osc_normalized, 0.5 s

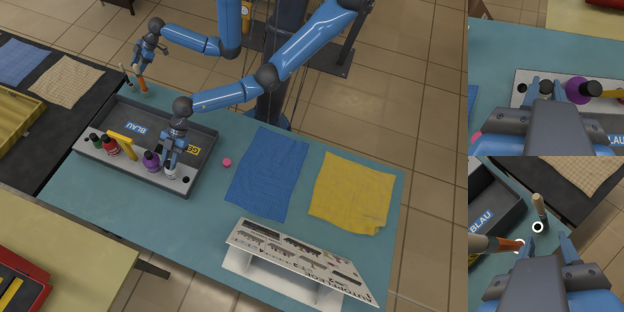R 256 -584 922, 51 -39 -77, -61 -79 0, 51. L 649 -191 973, 67 -5 -74, -7 -100 0, 27. Base. Camera 973 182 1911, -43 -16 -89, -38 92 2

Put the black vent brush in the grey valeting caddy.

[0.261, -0.196, -0.086, 0.000, 0.000, 0.000, -0.08, 0.000, 0.000, 0.000, 0.000, 0.000, 0.000, 1.00, 0.000, 0.000, 0.000]
